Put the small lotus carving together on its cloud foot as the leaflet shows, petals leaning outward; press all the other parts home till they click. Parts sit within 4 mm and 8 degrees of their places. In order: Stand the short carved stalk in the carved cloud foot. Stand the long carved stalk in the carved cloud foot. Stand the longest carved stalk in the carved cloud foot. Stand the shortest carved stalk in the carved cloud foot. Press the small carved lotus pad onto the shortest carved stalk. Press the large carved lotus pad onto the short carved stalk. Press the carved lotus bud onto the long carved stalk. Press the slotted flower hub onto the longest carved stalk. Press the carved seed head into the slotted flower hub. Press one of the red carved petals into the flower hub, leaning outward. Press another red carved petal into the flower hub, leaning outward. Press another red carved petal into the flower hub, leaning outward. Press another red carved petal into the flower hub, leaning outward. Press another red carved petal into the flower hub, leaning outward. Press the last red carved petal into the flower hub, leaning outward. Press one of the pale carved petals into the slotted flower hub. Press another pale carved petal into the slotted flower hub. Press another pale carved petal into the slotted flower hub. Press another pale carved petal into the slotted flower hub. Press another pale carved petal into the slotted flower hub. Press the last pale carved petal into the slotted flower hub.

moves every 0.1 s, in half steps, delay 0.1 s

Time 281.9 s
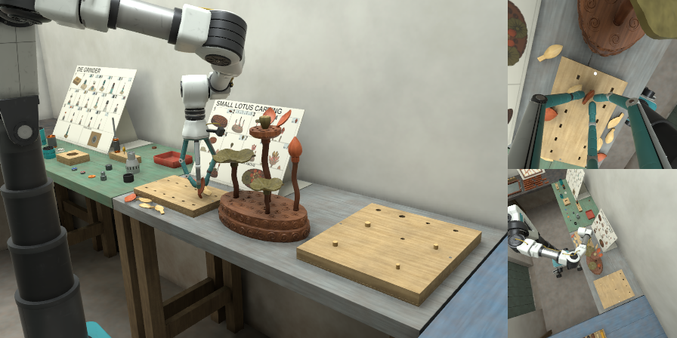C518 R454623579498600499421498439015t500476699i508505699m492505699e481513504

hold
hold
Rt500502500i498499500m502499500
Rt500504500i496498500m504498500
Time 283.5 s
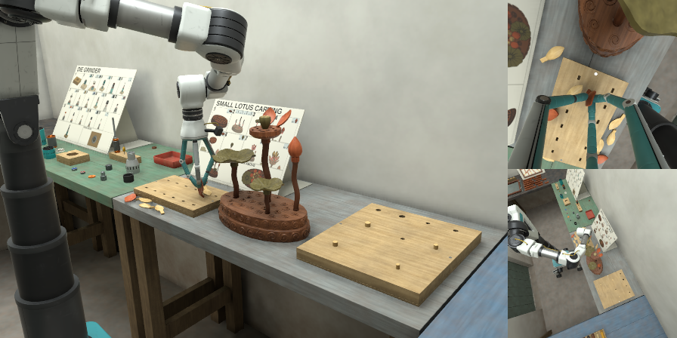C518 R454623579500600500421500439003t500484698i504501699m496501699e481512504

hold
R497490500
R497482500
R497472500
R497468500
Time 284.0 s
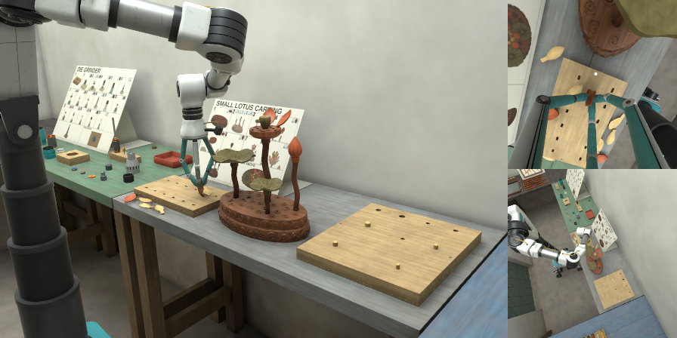C518 R454622579500600500421500439003t500484698i504501699m496501699e481512504

R497466500
R497468500
R497476500
hold
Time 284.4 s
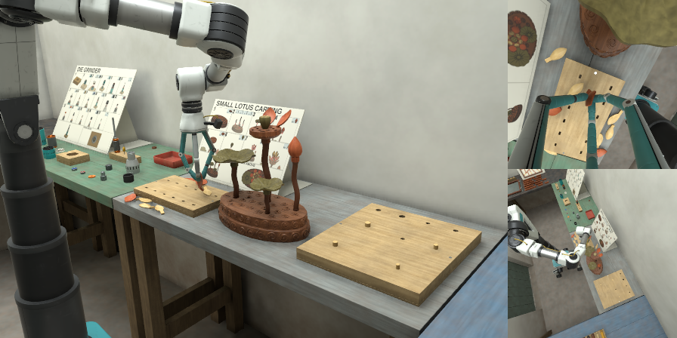C518 R454617579500600500421500439003t500484698i504501699m496501699e482509503

hold
hold
hold
R499490499499496499500
R502476496500490497500
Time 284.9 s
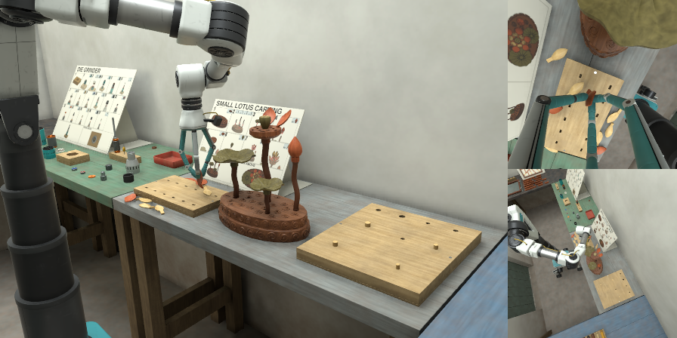C518 R454615579500600500421500439003t500484698i504501699m496501699e482508502

R509452486502472493500
R518430478503454489500
R525412468502434485500
R530400462499422482500
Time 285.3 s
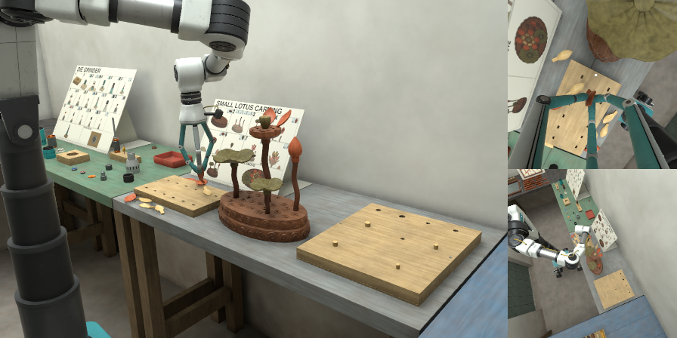C518 R455609578503600501429503430003t500484698i504501699m496501699e483504500

R533394459497414479500e511422447
R534392458494410476500e510416440
R536396456493408474500
R536404456490410474500
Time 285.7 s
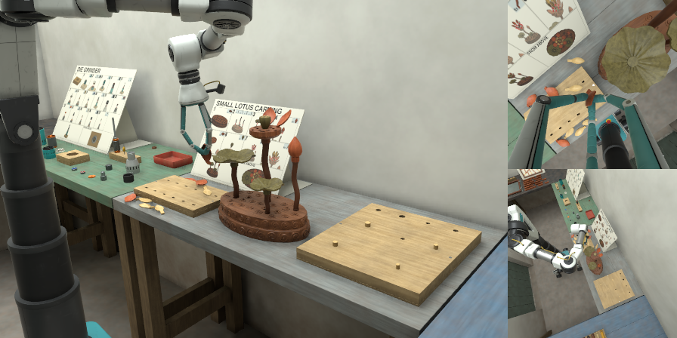C518 R462592572513599505469509405003t500484698i504501699m496501699e485492491

R536418456486410473500
R536430456483412472500
R534442458481412471500
R534448458477412469500e491458437
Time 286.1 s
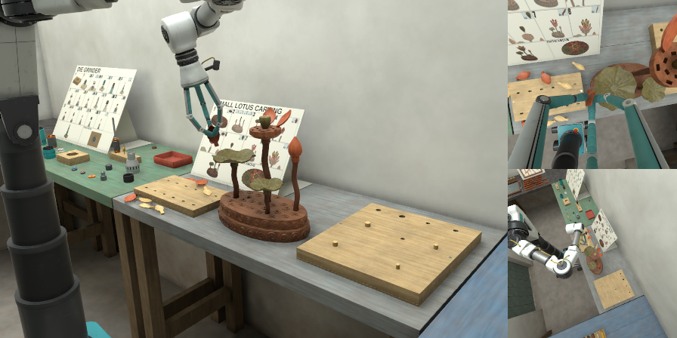C518 R469578565525596509520504402003t500484698i504501699m496501699e485482481

R534454458476412468500e488462437
R537454458473414468500e486464437
R536456456470416468500e483472437
R536456456467418468500e482476433
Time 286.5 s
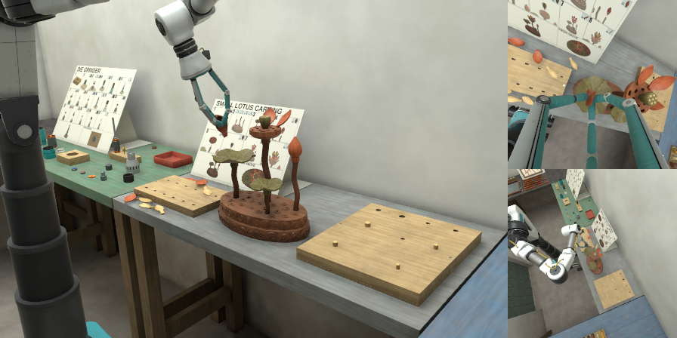C518 R476570558537592512563485424003t500484698i504501699m496501699e483476472

R536456456466418466500e479480427
R536456456465420465500e476484427
R536456456460420463500e475488425
R534458458459422464500e472494425
